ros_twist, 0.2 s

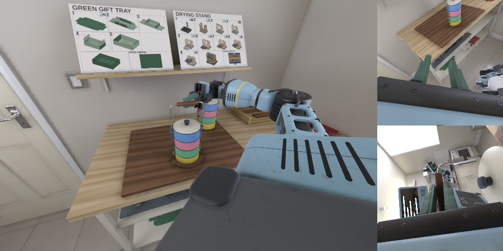R 417 -450 299, 11 99 -2, 1 -2 -100, 15. L 395 200 359, 22 -85 -49, -92 -1 -39, 36. Base. Head -56 32. Camera 150 -74 485, 48 -70 -53, -82 -57 0

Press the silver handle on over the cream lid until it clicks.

right_twist: {linear: {x: 0.003, y: 0.016, z: -0.027}, angular: {x: 0.04, y: 0.04, z: 0.00}}
right_gripper: {position: 0.000}
left_twist: {linear: {x: 0.000, y: 0.000, z: 0.000}, angular: {x: 0.00, y: 0.00, z: 0.00}}
left_gripper: {position: 0.036}
cmd_vel: {linear: {x: 0.000, y: 0.000}, angular: {z: 0.00}}
head: {pan: 0.00, tilt: 0.00}
